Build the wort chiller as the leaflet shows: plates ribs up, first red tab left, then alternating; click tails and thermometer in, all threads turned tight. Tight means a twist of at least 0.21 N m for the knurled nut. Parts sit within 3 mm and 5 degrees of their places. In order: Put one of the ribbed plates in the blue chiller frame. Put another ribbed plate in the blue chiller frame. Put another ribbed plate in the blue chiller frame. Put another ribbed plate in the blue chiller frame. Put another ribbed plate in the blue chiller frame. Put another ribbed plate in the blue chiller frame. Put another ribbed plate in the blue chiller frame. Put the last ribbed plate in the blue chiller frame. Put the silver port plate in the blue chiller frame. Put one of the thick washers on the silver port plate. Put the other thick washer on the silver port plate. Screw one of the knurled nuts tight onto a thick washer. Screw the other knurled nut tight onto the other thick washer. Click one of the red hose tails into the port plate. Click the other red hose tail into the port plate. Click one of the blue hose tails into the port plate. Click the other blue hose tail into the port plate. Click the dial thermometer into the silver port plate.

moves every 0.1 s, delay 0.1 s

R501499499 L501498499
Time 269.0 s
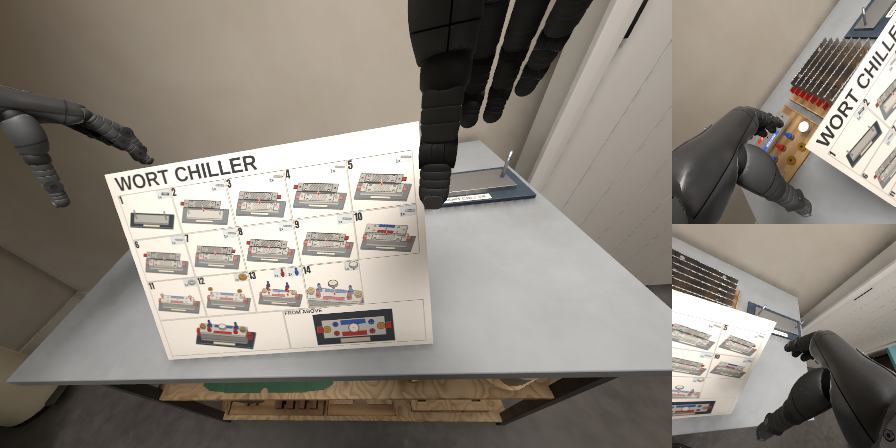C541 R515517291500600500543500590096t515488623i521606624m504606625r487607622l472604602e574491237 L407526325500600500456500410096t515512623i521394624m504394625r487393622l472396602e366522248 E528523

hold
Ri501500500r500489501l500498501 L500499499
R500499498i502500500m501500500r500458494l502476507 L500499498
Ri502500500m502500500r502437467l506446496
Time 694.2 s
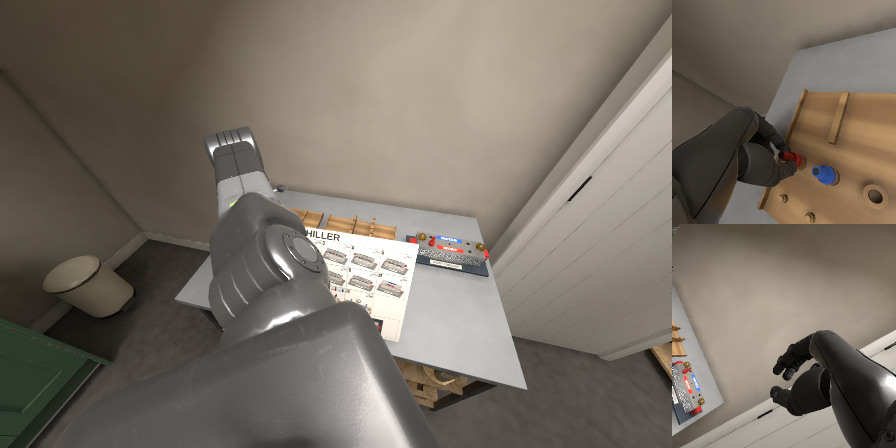C544 R614528272514574565459444572014t515532624i524561626m506562625r490540566l479539560e602540156 L417661427500600500555500417001t515465626i516441626m506457574r490460566l479461559e447553358 E567544

Lt502483493i503516493m500500497r500500497l501500497
L500497499t502482493i503517493m500500497r500500497
L501495499m500500497r500500497l501499497
L501492499m500500497r500500497
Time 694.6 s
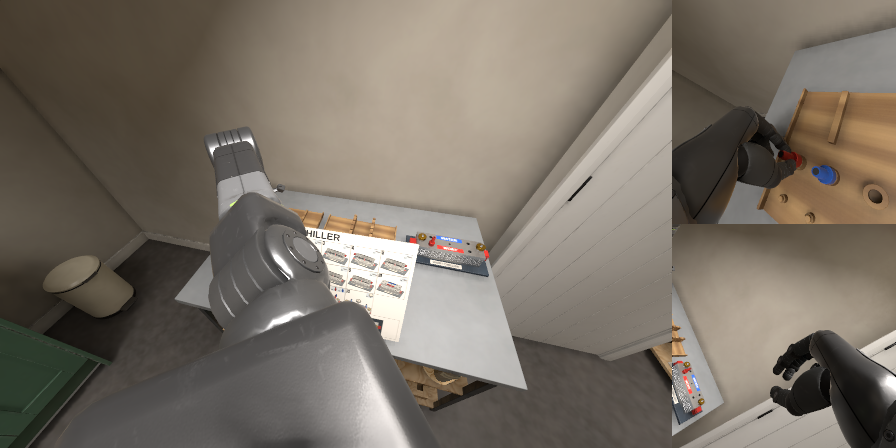C544 R614528272514574565459444572014t515532624i524561626m506562625r490540566l479539560e603540156 L417661427500600500555500417000t515463624i516442625m506457571r490460563l479461557e447553358 E567544

L501489498m500500497r500500497l500500498
L501484498m500500497r500500497l500500498
L501477498
L509470498500501500500m500500497r500499497l500499498
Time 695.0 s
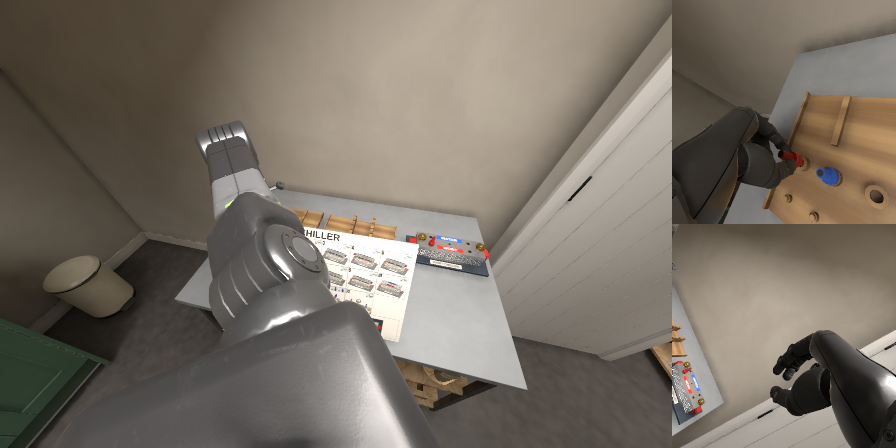C544 R614528272514574565459444572014t515532624i524561626m506561625r490540566l479539560e602540156 L417657427500600500555500417000t515463624i516442625m507456568r490460560l479460554e444550357 E567544

L522464498500503500500
L542468498500506500500m500500497l500499498
L559479498500509500500
L571490498500510500500m500499498r499499499l500499499
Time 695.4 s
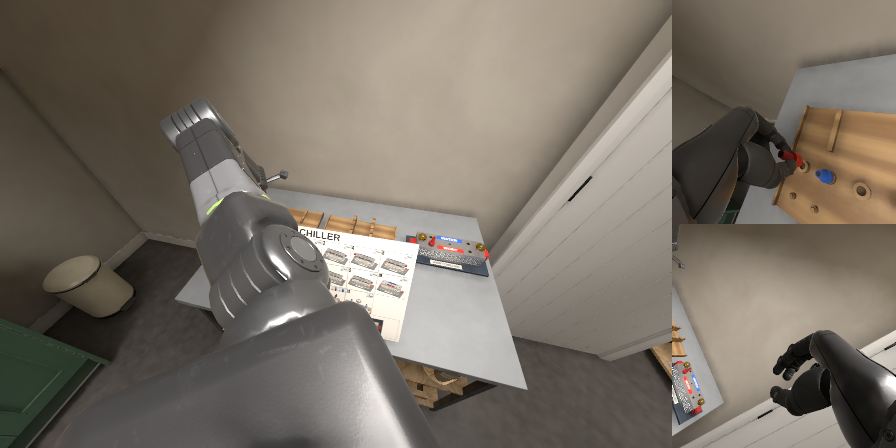C544 R614528272514574565459444572014t515532624i524561626m506561625r490540566l479539560e603540156 L425645427500600501552501415000t515463624i517442625m507456565r490459557l478459552e437539351 E567544

L574495499500510500500
L575495499499510499500
L573495498499510499500r500498499
L572494498500510500500
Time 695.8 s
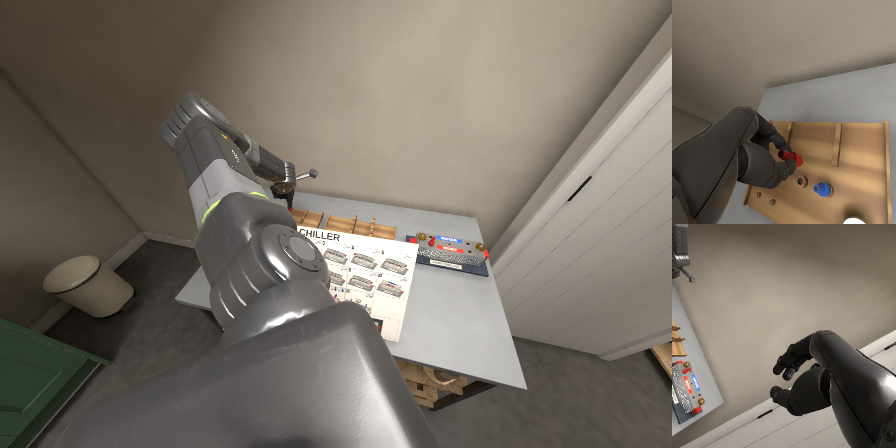C544 R614528272514574565459444572014t515532624i524561626m506562625r490540566l479539560e602540156 L454642427500600500540501408000t515463624i517442625m507455563r490459556l478458551e438540352 E567544

L573494498500511500500
L573494498500511500500
L574495498500510499500
L572495498500510500500
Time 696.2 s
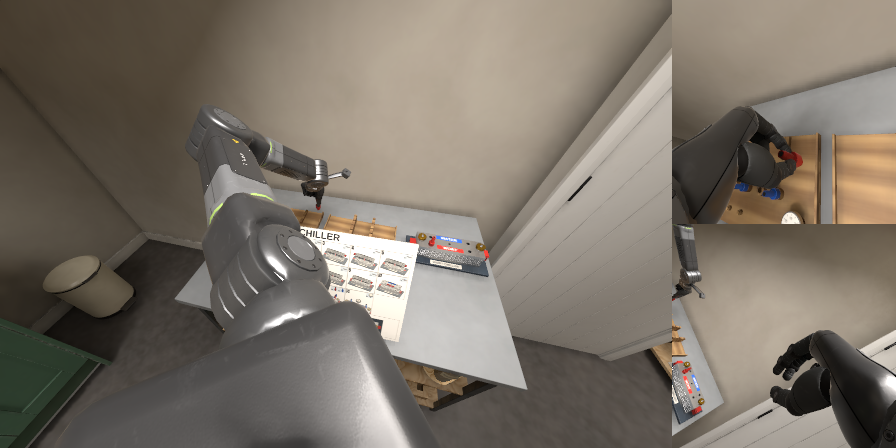C544 R614528272514574565459444572014t515532624i524561626m506561625r490540566l479539560e602540156 L483640426500600500526500403000t515463624i517442625m507455563r490457556l478458551e444546356 E567544

L573494497500510500500
L572494494501511500500
L571494489501510499500
L570494483500511499500
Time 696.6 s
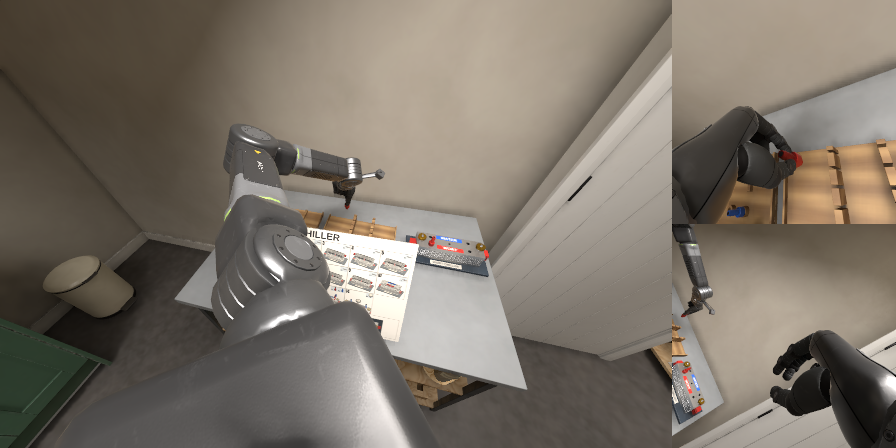C544 R614528272514574565460444572014t515532624i524561626m506562625r490540566l479539560e602540156 L512638425500600500512500401000t515463624i517442625m507455563r490457556l478458551e455556361 E567544

L569493477500511500500e537518507
L567493473501511500500e537516505
L566493469501510500500e537513503
L564495466500510500500t503484494e538513501
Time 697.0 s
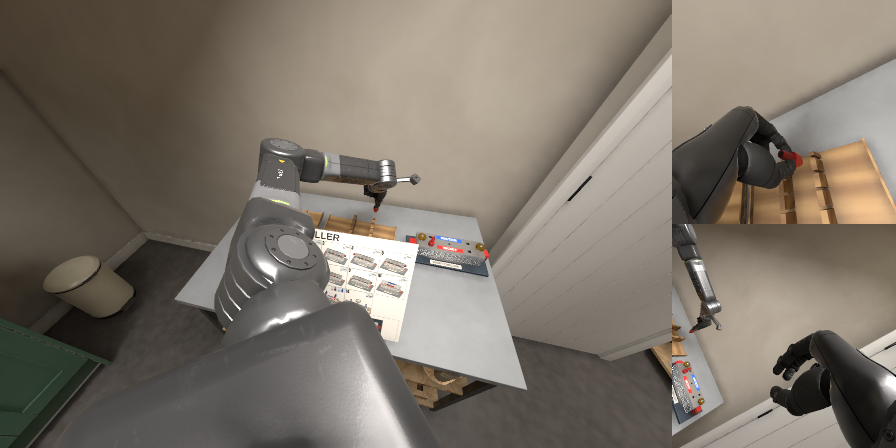C544 R614528272514574565460444572014t515532624i524561626m506562625r490540566l479539560e602540156 L540636418500600500497500400000t515463624i517442625m507455563r490457556l478458551e469563364 E567544

L564494465500510500500
L563493466500510499500
L563493465500511499500
L563494465500511500500
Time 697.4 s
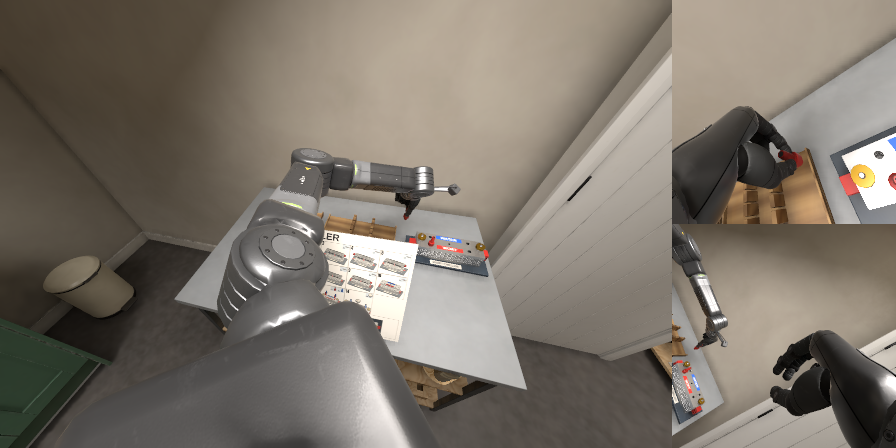C544 R614529272514574565460444572014t515532624i524561626m506561625r490540566l479539560e602540156 L566634404500600500483500401000t515463624i517442625m507455563r490457556l478458551e485569364 E567544

L564494465500510500500e552507488
L564493465501510500500e553503485
L563493465501511499500
L561496466500510499500
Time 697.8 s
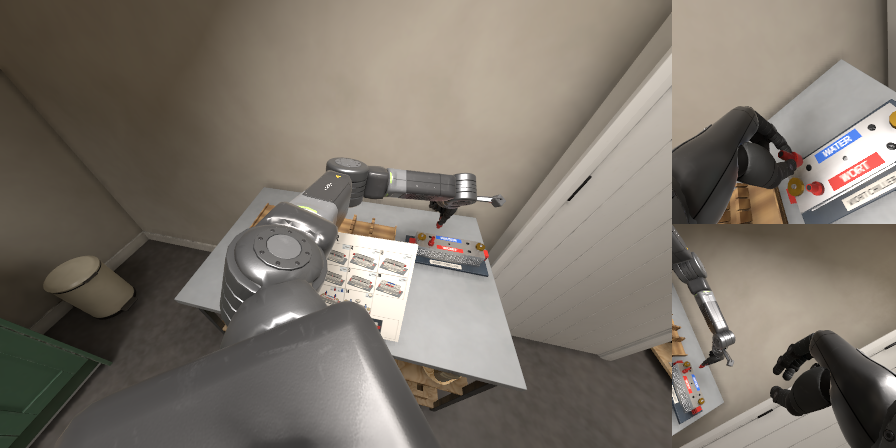C544 R614528272514574565460444572014t515532624i524561626m506561625r490540566l479539560e602540156 L592632391500600500469500405000t515463624i517442625m507455563r490457556l478458551e505572359 E567544

L557500469500509500500
L545509475501507500500
L524522485501504499500
L507530495
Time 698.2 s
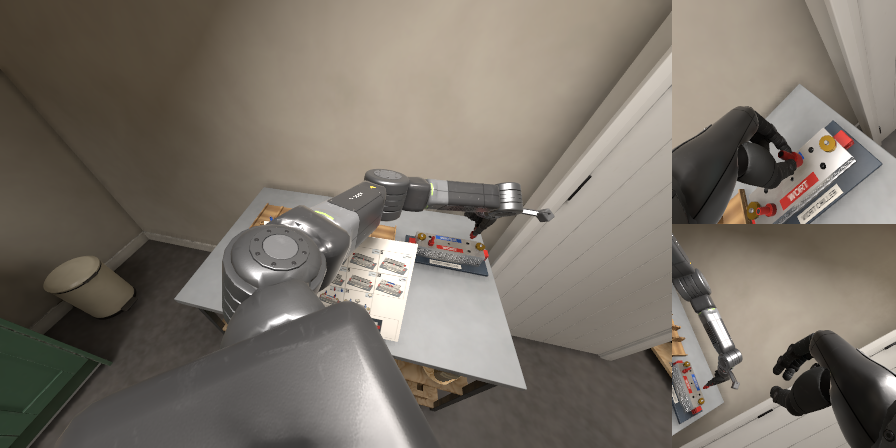C544 R613528272514574565460444572014t515532624i524561626m506562625r490540566l479539560e601540157 L614633379499600500457500410000t515463624i517442625m507455563r490457556l478458551e525574349 E567544

L499530500
L498521500
L498510500
hold
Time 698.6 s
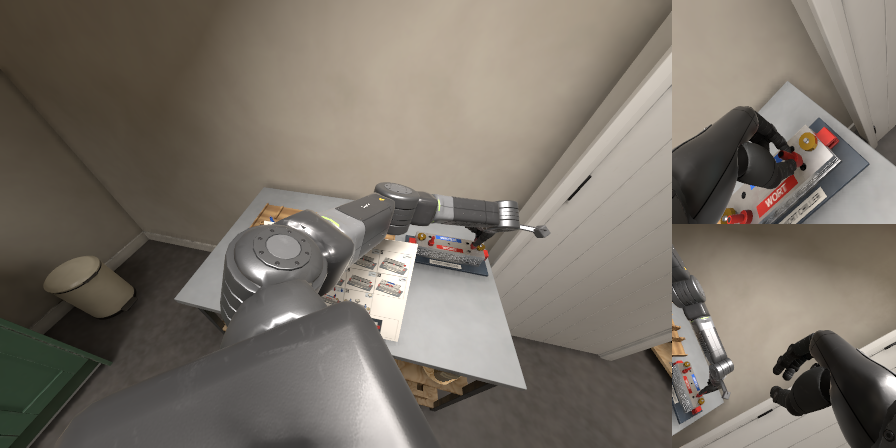C544 R613528272514574565460444572014t515532624i524561626m506562625r490540566l479539560e601540156 L617644378500600501456501410000t515463624i517442625m507455563r490457556l478458551e528579345 E567544

hold
hold
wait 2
L498499501
L497499501
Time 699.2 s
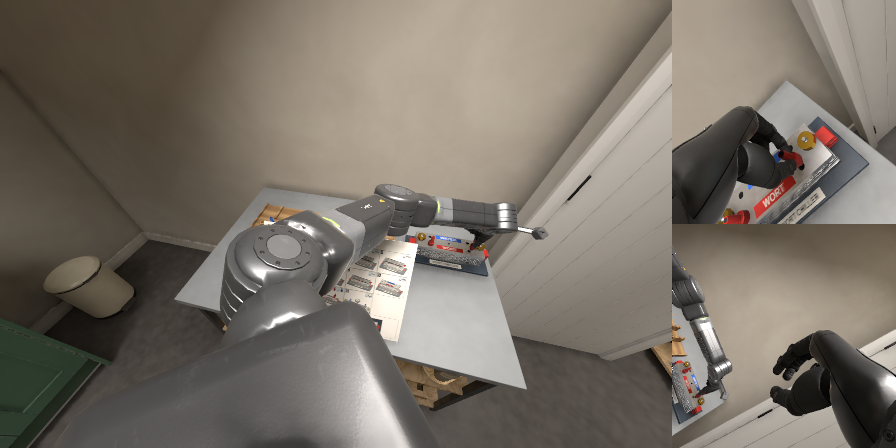C544 R613528272514574565460444572014t515532624i524561626m506562625r490540566l479539560e601540157 L617645378500600501456501410000t515463624i517442625m507455563r490457556l478458551e528579345 E567544

hold
hold
hold
L499499498
L497501496502501501500
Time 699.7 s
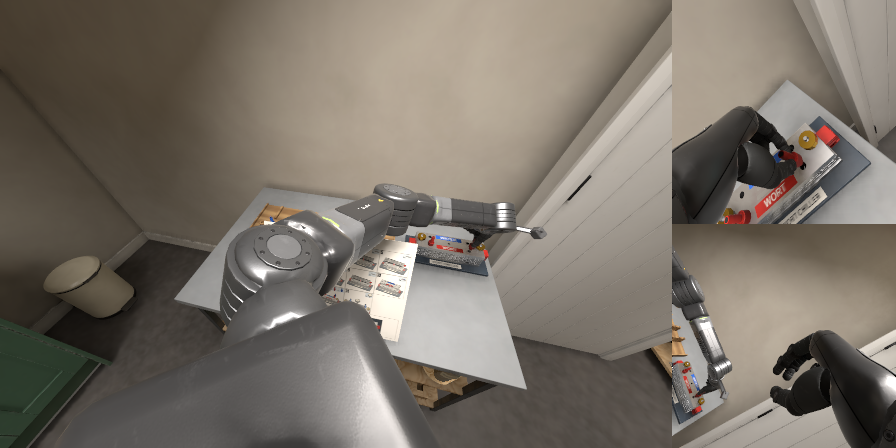C544 R613528272514574565460444572014t515532624i524561626m506562625r490540566l479539560e601540157 L616645378500600501456501410000t515463624i517442625m507455563r490457556l478458551e527579345 E567544

L496503495503501501500
L497503497
L499502499
L500501500
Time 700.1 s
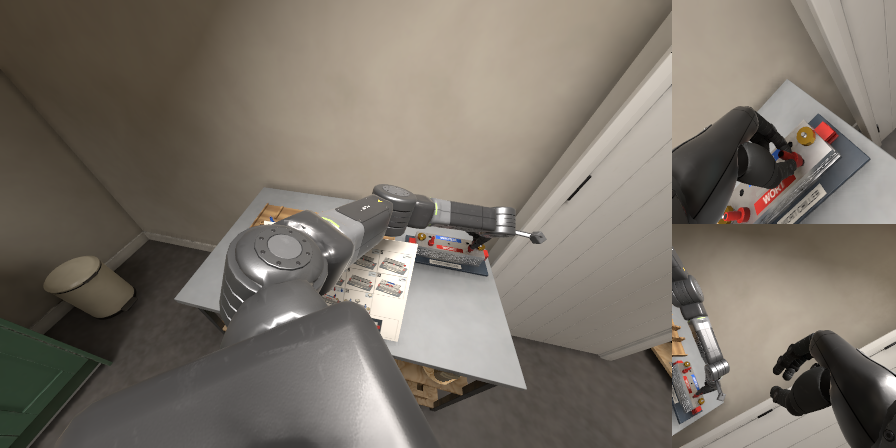C544 R613528272514574565460444572014t515532624i524561626m506562625r490540566l479539560e601540157 L615646377499600503455503411000t515463624i517442625m507455563r490457556l478458551e527580345 E567544

L499501499
L499501499
L499502499
L499501500
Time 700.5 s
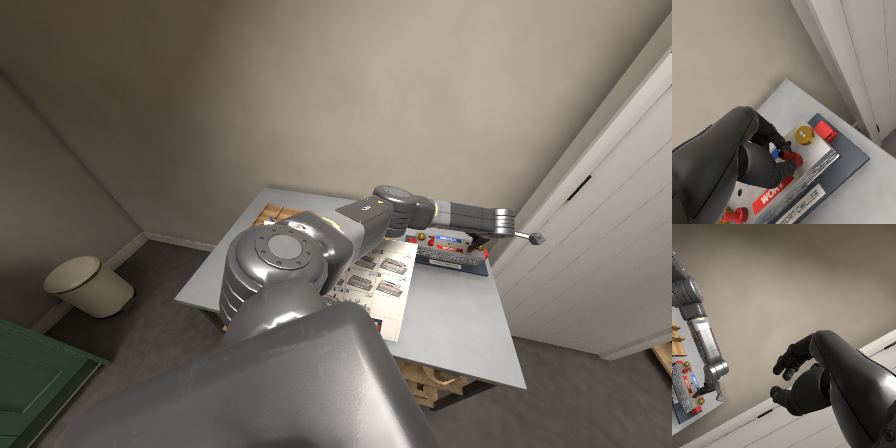C544 R613528272514574565460444572014t515532624i524561626m506561625r490540566l479539560e601540157 L615647377500600503455503411000t515463624i517442625m507455563r490457556l478458551e527580345 E567544

L499501500
L499501500
L499501499
L499501499
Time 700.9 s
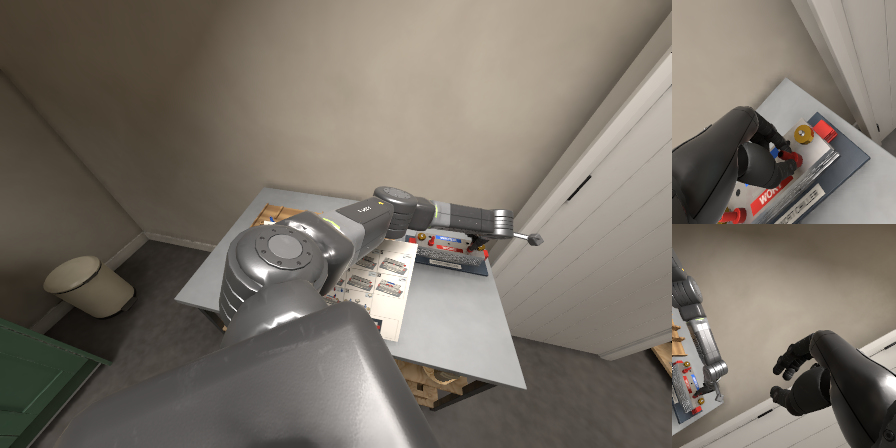C544 R613528272514574565460444572014t515532624i524561626m506561625r490540566l479539560e601540157 L615648377499600503455503411000t515463624i517442625m507455563r490457556l478458551e527581345 E567544

L500501499
hold
hold
hold
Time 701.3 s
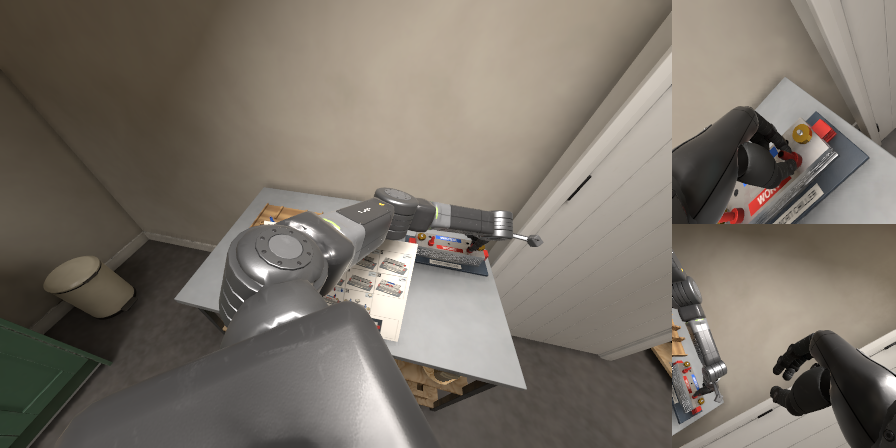C544 R613528272514574565460444572014t515532624i524561626m506561625r490540566l479539560e601540157 L616649377500600503455503411000t515464624i517442625m507455563r490457556l478458551e528581344 E567544

hold
L499500500
L499502500
L499504500
L498506499
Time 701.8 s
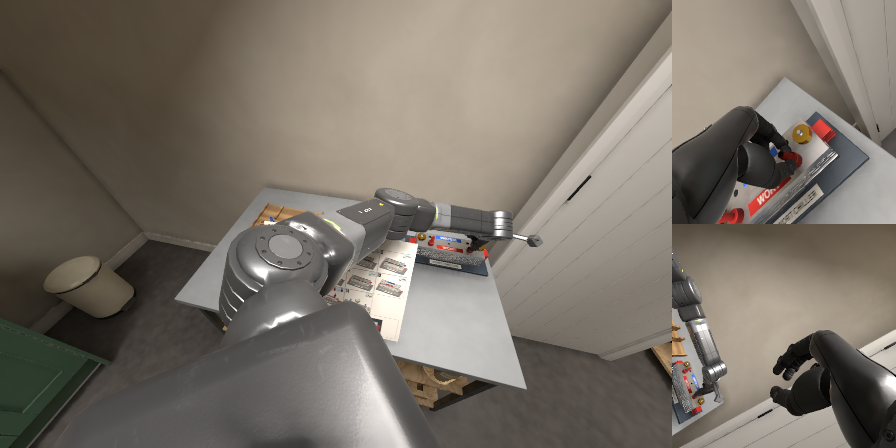C544 R613528272514574565460444572014t515532624i524561626m506562625r490540566l479539560e602540157 L616649377500600503455503411000t515464624i517443625m507455563r490457556l478458551e528581344 E567544

L498508499
L498510500
L498512500
L498514500
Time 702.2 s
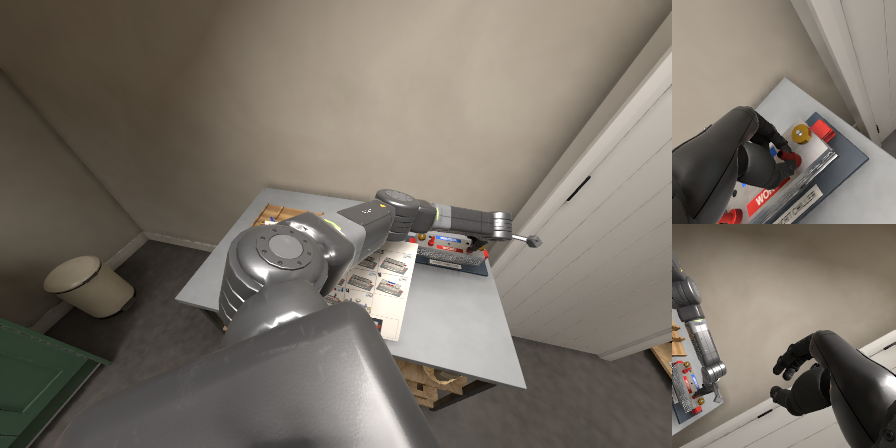C544 R614528272514574566460444572014t515532624i524561626m506561625r490540566l479539560e602540158 L616650378500600504455503411000t515464624i517443625m507455563r490457556l478458551e529582344 E567544

L498516500t502482494i502516494
L497518500
L500501502500500500500
hold
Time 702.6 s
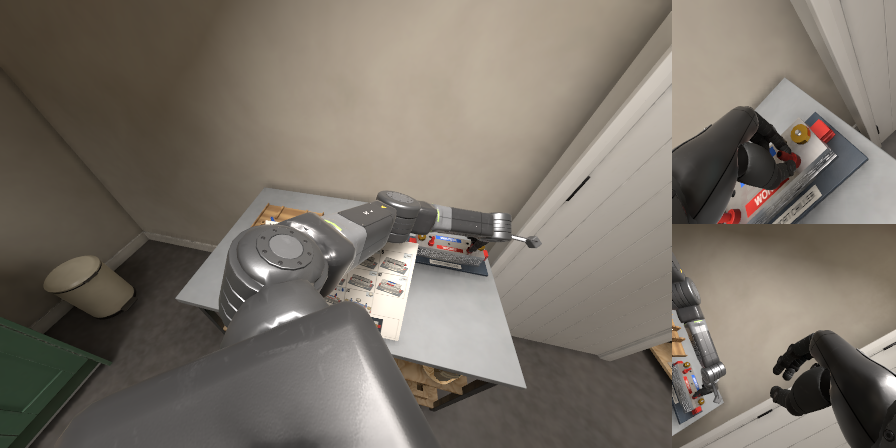C544 R614528272514574566459444572014t515532624i524561626m506561625r490540566l479539560e603540158 L617650378501600504455504411000t514464624i516443625m507455563r490457556l478458551e530582344 E567544

L501502502
hold
Li502513495
hold
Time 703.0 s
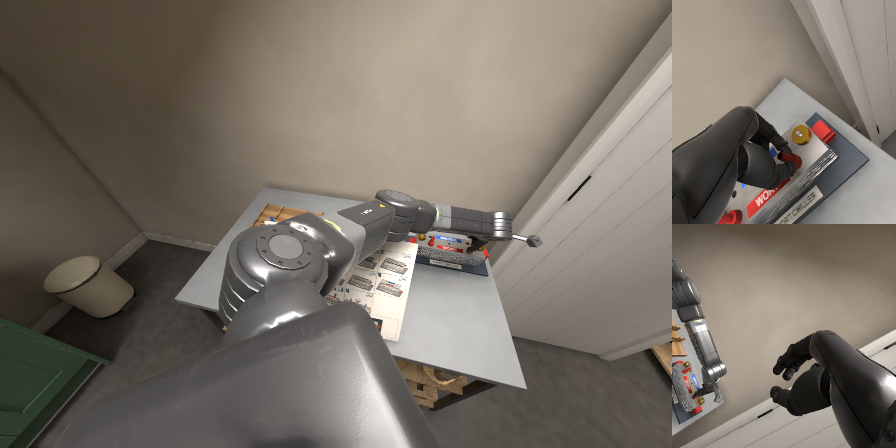C544 R614528272514574565460444572014t515532624i524561626m506562625r490540566l479539560e602540157 L617650378501600504455504411001t514466625i516444625m507455563r490457556l478458551e529582344 E567544

hold
L500499501
L500496501
L500495501
hold
